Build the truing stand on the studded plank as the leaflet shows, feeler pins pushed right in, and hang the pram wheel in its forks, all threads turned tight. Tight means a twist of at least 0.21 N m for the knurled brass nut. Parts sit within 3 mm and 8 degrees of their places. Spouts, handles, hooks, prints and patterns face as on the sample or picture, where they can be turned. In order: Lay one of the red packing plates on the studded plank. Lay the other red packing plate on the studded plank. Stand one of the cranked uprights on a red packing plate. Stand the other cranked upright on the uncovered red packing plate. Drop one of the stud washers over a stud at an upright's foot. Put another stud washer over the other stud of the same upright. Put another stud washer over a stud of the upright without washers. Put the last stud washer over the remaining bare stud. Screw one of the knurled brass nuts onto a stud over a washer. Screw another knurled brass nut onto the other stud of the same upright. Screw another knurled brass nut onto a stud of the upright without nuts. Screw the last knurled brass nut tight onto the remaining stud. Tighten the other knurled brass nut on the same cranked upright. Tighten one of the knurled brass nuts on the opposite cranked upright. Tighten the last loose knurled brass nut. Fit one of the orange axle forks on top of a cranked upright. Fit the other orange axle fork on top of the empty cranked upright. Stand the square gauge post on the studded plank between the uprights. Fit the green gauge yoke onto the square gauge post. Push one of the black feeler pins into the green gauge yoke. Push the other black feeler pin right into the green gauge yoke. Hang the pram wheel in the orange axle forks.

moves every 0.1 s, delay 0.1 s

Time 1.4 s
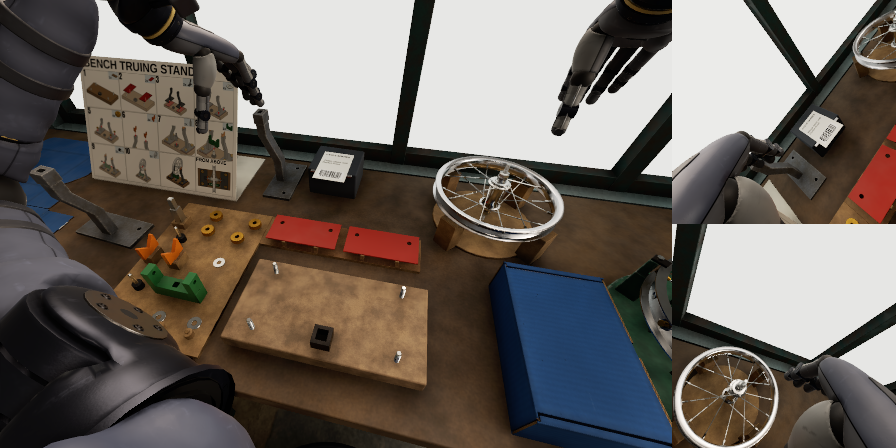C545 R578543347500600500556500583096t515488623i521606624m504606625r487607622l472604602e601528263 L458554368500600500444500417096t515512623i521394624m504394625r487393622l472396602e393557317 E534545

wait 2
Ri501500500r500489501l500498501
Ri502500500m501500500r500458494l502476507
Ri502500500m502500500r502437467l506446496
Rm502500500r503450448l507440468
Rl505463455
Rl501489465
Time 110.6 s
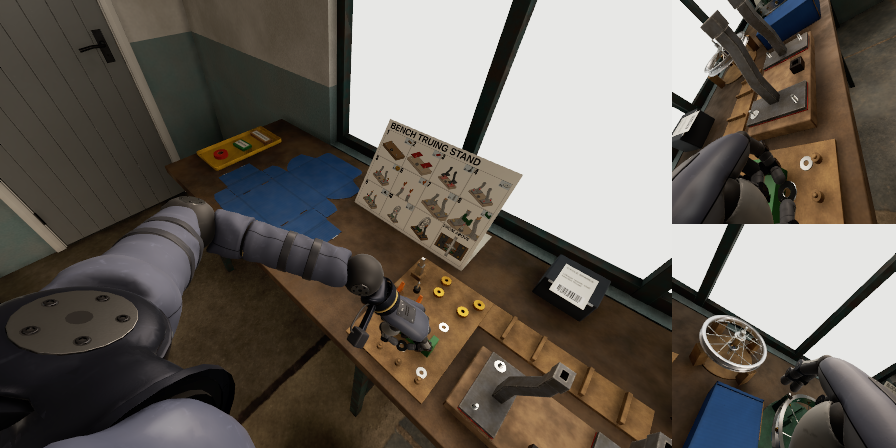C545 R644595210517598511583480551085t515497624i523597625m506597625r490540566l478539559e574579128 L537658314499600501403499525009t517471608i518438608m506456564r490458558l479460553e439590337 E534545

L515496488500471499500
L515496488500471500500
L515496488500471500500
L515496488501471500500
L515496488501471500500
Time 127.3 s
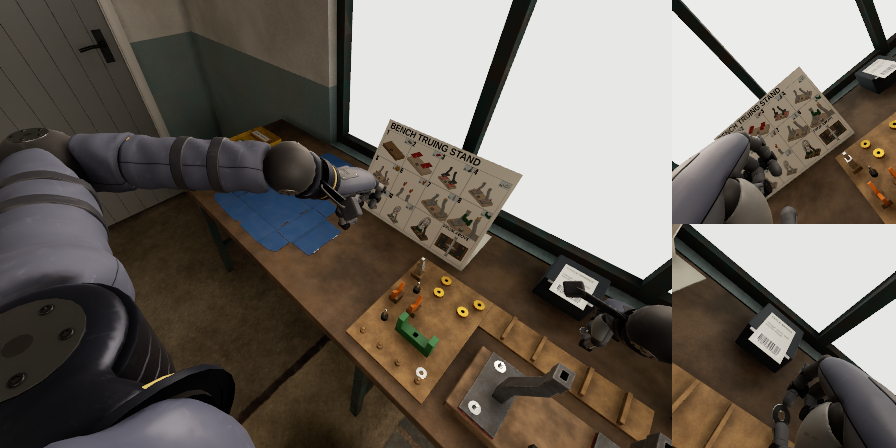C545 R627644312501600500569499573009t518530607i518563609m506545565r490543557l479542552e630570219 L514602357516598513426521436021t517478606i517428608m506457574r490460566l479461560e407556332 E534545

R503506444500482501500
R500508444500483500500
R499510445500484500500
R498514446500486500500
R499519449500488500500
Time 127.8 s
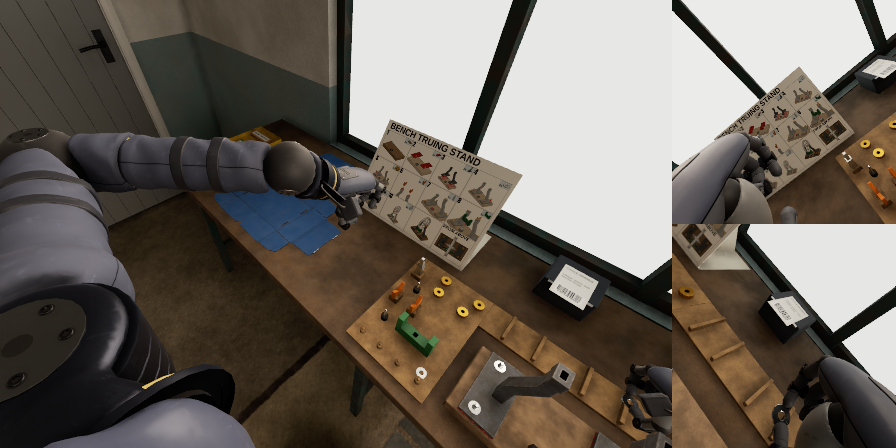C545 R629648282501600500541499591009t518530607i518563609m506545565r490543557l479542552e631565187 L514602357516598513426521436021t517478606i517428608m506457574r490460566l479461560e407556332 E534545

R499526463499491501500
R500529480499495501500
R500521493
R500509499500499500500e501501503
Re501499503
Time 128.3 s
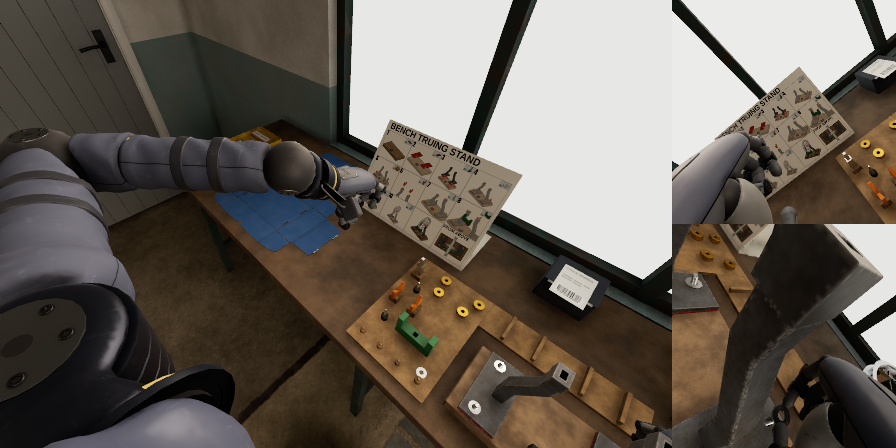C545 R629659266500600500528500596009t518530607i518563609m506545565r490543557l479542552e628565177 L514602357516598513426521436021t517478606i517428608m506457574r490460566l479461560e407556332 E534545

hold
hold
R500502500
R500505500
R500506500
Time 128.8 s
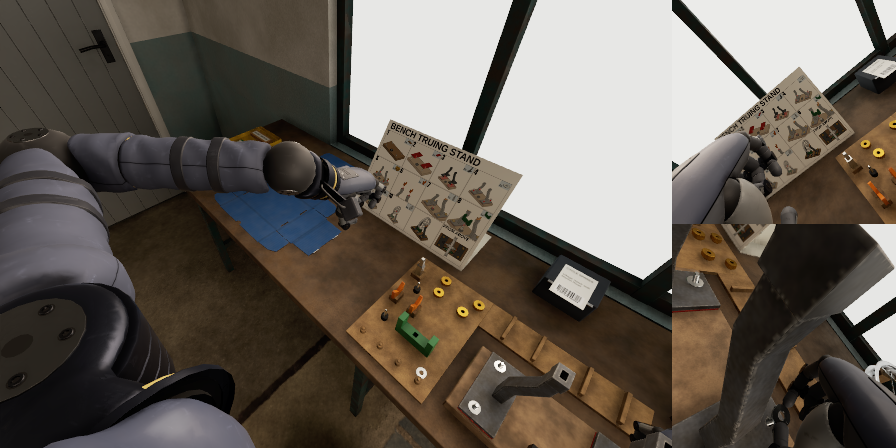C545 R629660266500600500528500596009t518530607i518563609m506545565r490543557l479542552e628565177 L514602357516598513426521436021t517478606i517428608m506457574r490460566l479461560e408556332 E534545

R500505500
R501503500
hold
R500501500
hold
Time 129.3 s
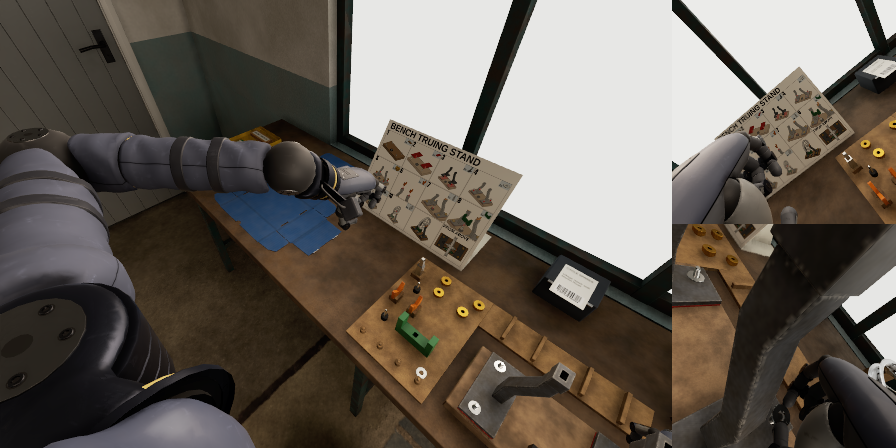C545 R629662266500600500527500596009t518530607i518563609m506545565r490543557l479542552e628566178 L514602357516598513426521436021t517478606i517428608m506457574r490460566l479461560e408556332 E534545

hold
hold
R499500499
hold
R500500499
R501500499
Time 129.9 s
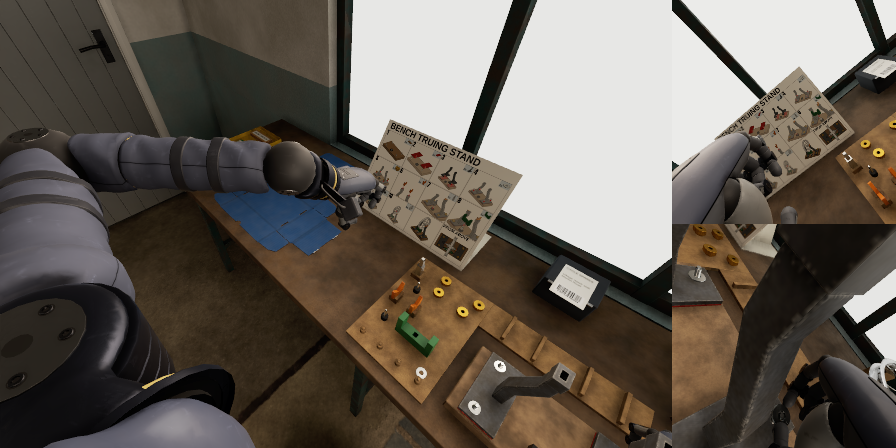C545 R629663266500600500528500596009t518530607i518563609m506545565r490543557l479542552e628566178 L514602357516598513426521436021t517478606i517428608m506457574r490460566l479461560e408556332 E534545

R502501499
hold
R501500501
R500500501
Rt499503499i501493497
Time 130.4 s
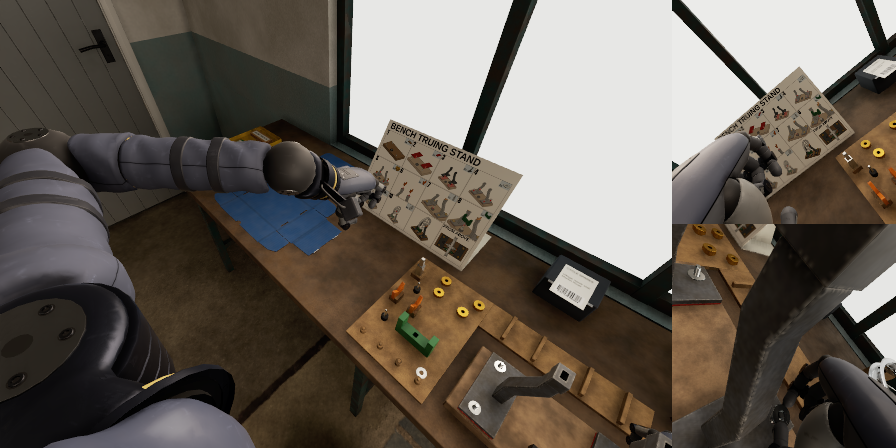C545 R629663266500600500528500596009t518530607i518563609m506545565r490543557l479542552e628566178 L514602357516598513426521436021t517478606i517428608m506457574r490460566l479461560e408556332 E534545

R499501501
hold
R499501500
R500501499
R500503499
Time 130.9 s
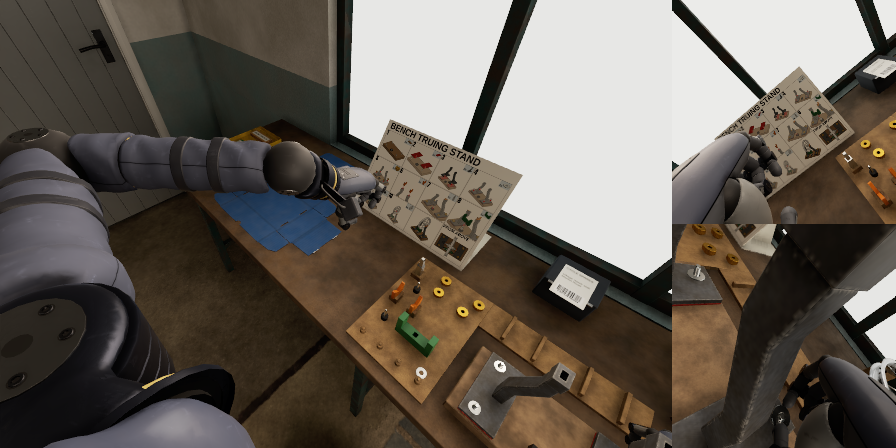C545 R629663266500600500528500596010t517529608i518562609m506545565r490543557l479542552e628567178 L514602357516598513426521436021t517478606i517428608m506457574r490460566l479461560e407556332 E534545

R500505500
R500506500
R500506500
R500505500
hold
